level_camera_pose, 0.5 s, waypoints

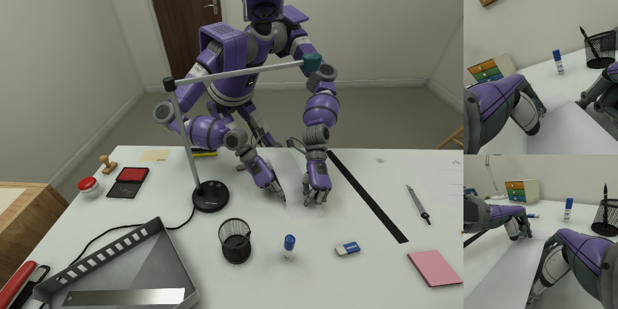R 116 591 494, 57 82 9, 15 1 -99, 72, tips 16 -12 123, 15 107 123, 7 43 74, -10 40 66. L 193 591 414, -24 92 -30, -14 27 95, 0, tips 21 -44 80, 17 -46 124, 6 -44 74, -10 -40 66. Camera 602, -6 66 75, 100 8 0
R529648373557582509515501401072t500500500i500500500m500500500r500500500 L548648353476592470486527595000t500500500i500500500m500500500r500500500

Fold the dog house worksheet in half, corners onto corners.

R529648373557582509515500401073t499500500i500499501r500500499 L553648354476593471485527595000i499497501m500500501
